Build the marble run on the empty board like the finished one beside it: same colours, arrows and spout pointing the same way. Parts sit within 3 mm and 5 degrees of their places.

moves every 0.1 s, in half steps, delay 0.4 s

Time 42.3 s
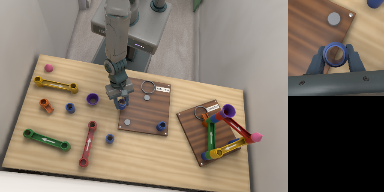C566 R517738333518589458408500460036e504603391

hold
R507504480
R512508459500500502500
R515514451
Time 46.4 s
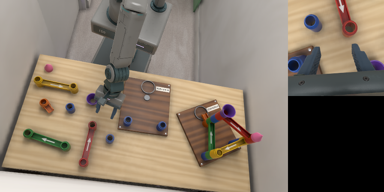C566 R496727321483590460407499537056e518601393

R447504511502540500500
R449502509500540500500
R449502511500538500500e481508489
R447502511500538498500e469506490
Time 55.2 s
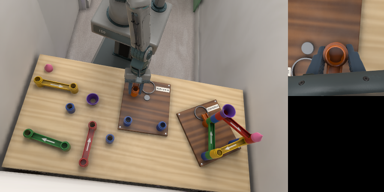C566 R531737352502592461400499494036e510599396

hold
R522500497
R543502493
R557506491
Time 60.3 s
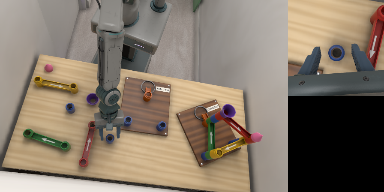C566 R505731297508586450402499482055e499612382

R502564496
R498570498
R500562500
R500546500
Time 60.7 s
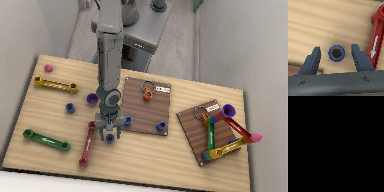C566 R505734297508586450402499482055e498612381

R500526500
hold
hold
hold
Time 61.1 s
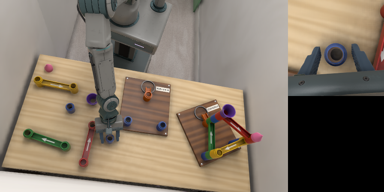C566 R505747296509586450402500482055e488623375

hold
R500500500500500500477
hold
hold
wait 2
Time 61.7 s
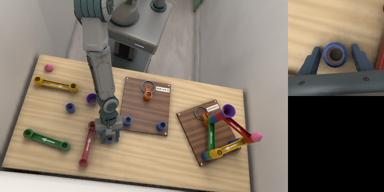C566 R505749296509586450402500482055e485626374

R500500500500500500495
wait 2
R510476501500500500490
R522452499
R552438499
R580444499500502502500
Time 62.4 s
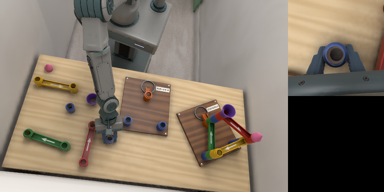C566 R505749296509586450402500482036e485626374

R595452512
R598458530
R589462549
R585464559
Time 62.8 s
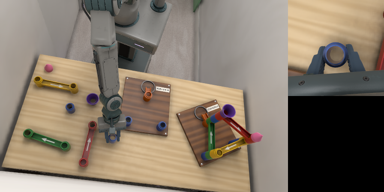C566 R510742296510586450402500482036e494619377

R580468569
R572472570e547462549
R556478561e540470542
R539484544e530480532
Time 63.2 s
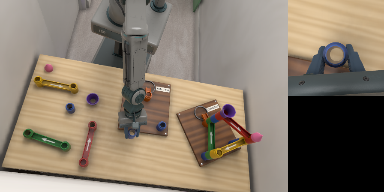C566 R530732301508586449402499483036e515610382

R521492523e517490519
Re506498506
R500500500
hold
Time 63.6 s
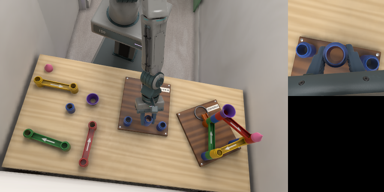C566 R545726315508586449402499483036e524602392

R504500498
R522502493
R543504487
R557506483
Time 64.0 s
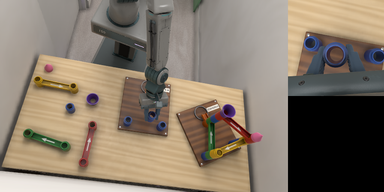C566 R548725318508586450402499483036e526601395

R557508483500500498500
R551512485
R537516486
R525520491
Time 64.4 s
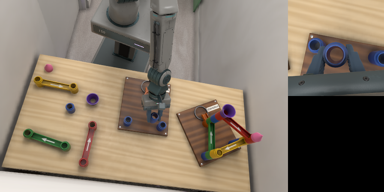C566 R552726316508586450402499483036e532602395

R512520497
R500520498
R500516498
R500514500
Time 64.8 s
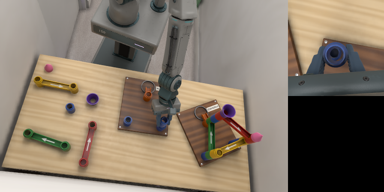C566 R562728313509586450402500482036e548608396

R500514502
R500516502
R500518500
R500522500
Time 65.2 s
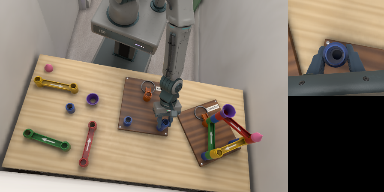C566 R564732312509586450402500483036e543610391

R500526500
R500528500
R500526500
R500516500
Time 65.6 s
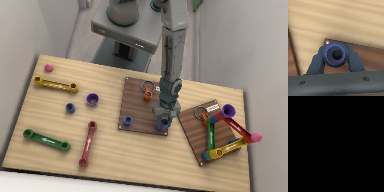C566 R564734313509586449402500483036e539610388

R500504500
R500502500
hold
R500502502500500500500
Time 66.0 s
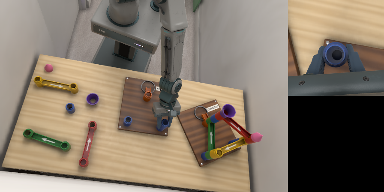C566 R564734313509585448401500483036e538611387

hold
hold
R500502500502500500520
hold
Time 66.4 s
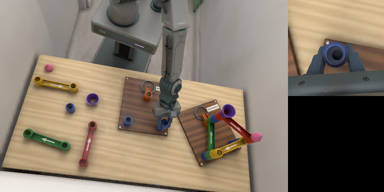C566 R564734312509586449402500483036e539610389

R500502502500500500500
hold
R498498500
hold
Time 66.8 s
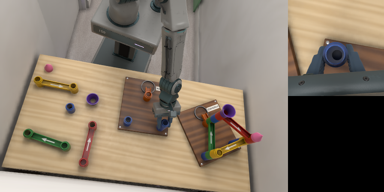C566 R564734312509586449402500483037e539610389

hold
hold
hold
hold
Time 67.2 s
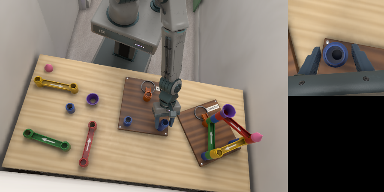C566 R564734313509586449402500483056e539610388

R498478500500500500488e546490535
R496454500e582484567
R486426499500496500500e566474574
R462418492500490500500e517466555
R429438486502482500500e451464515
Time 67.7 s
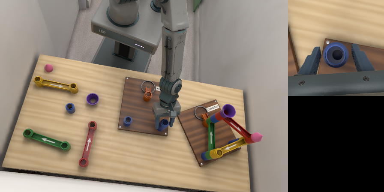C566 R564734313509586449402500483056e539610388

R409466483500476500500e409472483
R397492480500472500500e394484464
R397504480500472500500e402496460
R397512480500472500500
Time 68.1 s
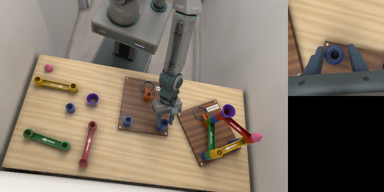C566 R560721312511586450402500479044e549605401

R397516480500472500500
R395516480500472500500
R395516482500472500500
R395514482500472500500
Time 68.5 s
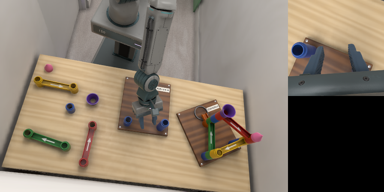C566 R540717308520586453408500462044e530601395

R395516482500472500500
R395516482500472502500
R395516482500472502500
R395514484500472500500
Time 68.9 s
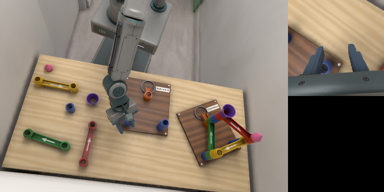C566 R518721304529586458417500444044e515605388

R395516484500472500500
R395516484500474500500
R395516482500474500500
R393514484500472500500
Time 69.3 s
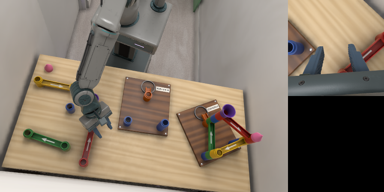C566 R497724301536586465431499428044e503613380

R393516484500472500500
R395516484500474500500
R399514482498474500500
R417510485498478500500
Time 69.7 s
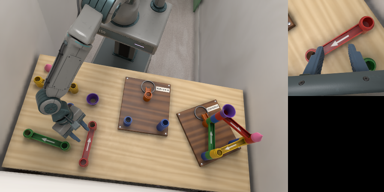C566 R475727297542586473446500416044e489625374

R438508490498484502500
R468504494
hold
R500498498500500500500
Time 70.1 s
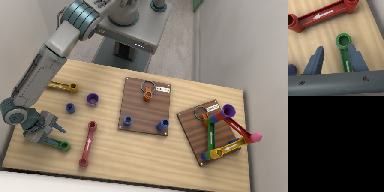C566 R453731294547586482464500407044e473643370

hold
hold
R498522500
R498544500
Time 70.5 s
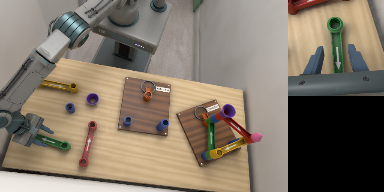C566 R444732293548587485471499404044e467653369

R498566498
R500570498
R500564500
R500548500
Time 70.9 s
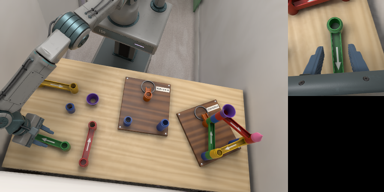C566 R444733293548587485471499404044e467654369

R500526500
hold
R498500500
hold
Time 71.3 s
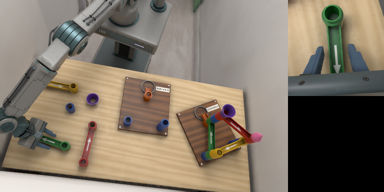C566 R444747293548587485471500404044e465664368

hold
hold
R500500500500500500476
hold
hold
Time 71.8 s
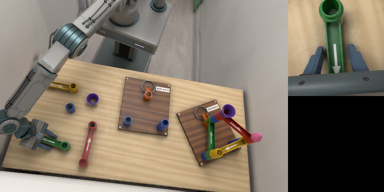C566 R444750293548587485471499404044e464666368

hold
hold
R500498502500500500492
hold
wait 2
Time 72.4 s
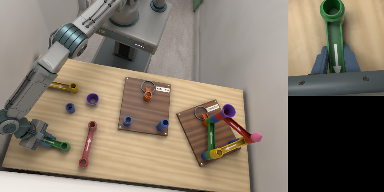C566 R444750293548587485471499404025e464666368

R502474500500502500490
R508448500500506500500e518448499
R526430504500518500500e534406502
R542434506500528500500e550386507
